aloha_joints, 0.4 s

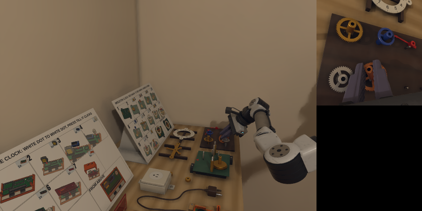R joints -35 60 92 116 -25 -84 67, 759 -224 850, 64 -13 -76, 41 -78 48, 14. Torso joints 665. Base. Camera 570 791 1305, 45 -84 -29, -88 -47 -2
[-0.608, 1.055, 1.603, 2.023, -0.437, -1.465, 1.172, 0.12, 0.665, 0.000, 0.000, 0.000]

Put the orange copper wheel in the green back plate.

[-0.603, 1.066, 1.585, 2.032, -0.453, -1.481, 1.174, 0.06, 0.665, 0.000, 0.000, 0.000]
